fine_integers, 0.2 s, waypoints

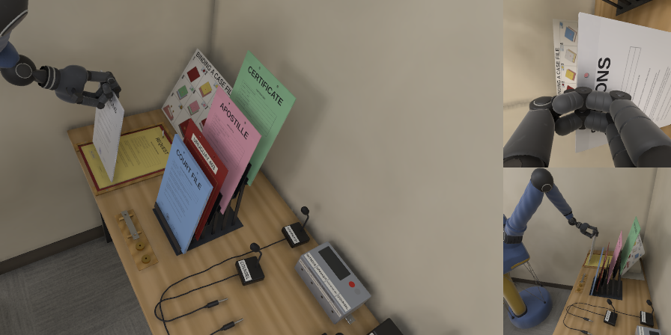R 652 -663 286, 46 -73 -51, -27 43 -86, 0, tips 0 0 163, 15 -27 118, -15 -27 119. Base. Camera -248 -946 1014, 67 -13 -73, -1 -98 18
65163,-66290,28551,-6931,24154,-13848,0,0,-17,16316,1517,-2659,11822,-1517,-2679,11893,0,0,0

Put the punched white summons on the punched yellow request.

65213,-66311,28297,-6943,24278,-13650,0,0,1150,15437,1517,-2716,11893,-1517,-2784,12039,4,-2,-1
